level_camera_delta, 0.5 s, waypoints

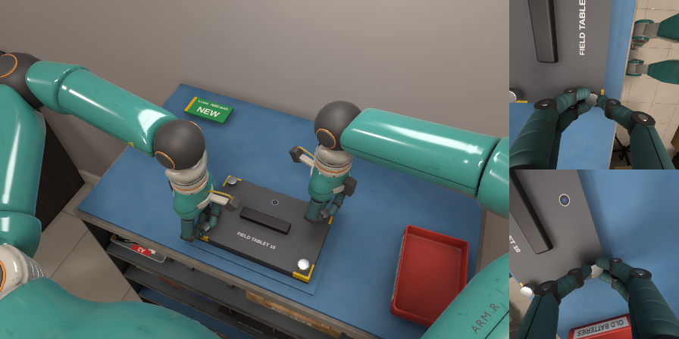R 108 649 396, 0 100 -1, 64 0 76, 7, tips 0 -12 145, 12 10 146, -12 14 146. L -119 649 371, 1 100 1, -41 1 -91, 7, tips 0 12 144, 12 -13 146, -12 -12 146. Base. Camera 700, -3 79 61, 100 4 0

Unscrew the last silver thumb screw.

R504500501500374501493t500521489i500486494m500481492 L503500501499373499493t500481490i500517493m500515493 B500500500
